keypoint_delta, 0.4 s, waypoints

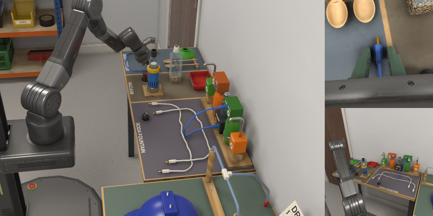R 0 1193 1942, 57 82 4, 7 0 -100, 28. Base. Camera 1209, 2 60 80, 100 -3 0

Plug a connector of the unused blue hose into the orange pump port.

R500499501502500472498500527 B500500500
